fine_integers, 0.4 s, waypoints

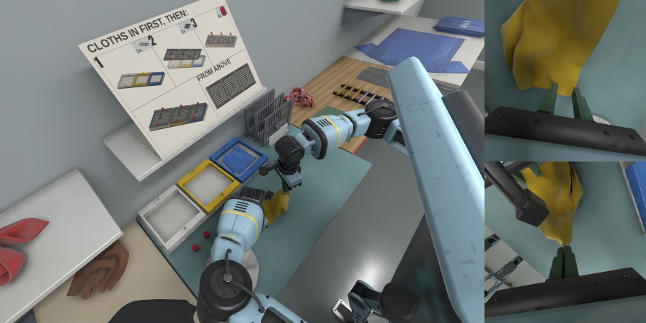R 519 -75 122, -1 -1 -100, 93 -38 -1, 2. L 535 89 23, -1 1 -100, -97 25 1, 28. Base. Camera 279 320 821, 50 -42 -76, -72 -69 -9
51883,-7499,12248,-26085,-17505,249,233,53497,8875,2274,-19267,24801,209,2800,0,0,0

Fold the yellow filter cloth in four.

51885,-7500,12252,-26077,-17517,248,0,53499,8868,1884,-19269,24800,209,2800,6,-3,0
